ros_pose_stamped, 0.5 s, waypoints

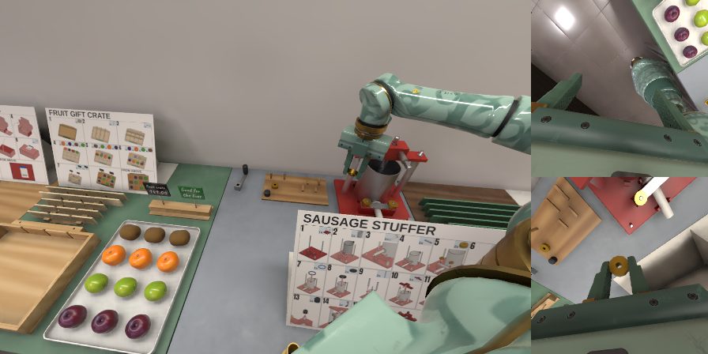R 379 -472 224, -3 5 -100, -90 -44 1, 26. L 301 443 342, 1 0 -100, 0 -100 0, 110. Base. Camera 116 -41 625, 63 -36 -69, -49 -87 0
right_pose: {position: {x: 0.3792, y: -0.4716, z: 0.2240}, orientation: {x: -0.848, y: 0.529, z: 0.027, w: 0.012}}
right_gripper: {position: 0.0262}
left_pose: {position: {x: 0.3008, y: 0.4426, z: 0.3423}, orientation: {x: 1.000, y: 0.000, z: 0.003, w: 0.002}}
left_gripper: {position: 0.1100}
base: {forward: 0.0000, left: 0.0000, turn_left: 0.000}

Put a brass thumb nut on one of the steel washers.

right_pose: {position: {x: 0.3291, y: -0.6172, z: 0.2856}, orientation: {x: -0.886, y: 0.419, z: -0.177, w: -0.090}}
right_gripper: {position: 0.0000}
left_pose: {position: {x: 0.3008, y: 0.4427, z: 0.3423}, orientation: {x: 1.000, y: 0.000, z: 0.003, w: 0.002}}
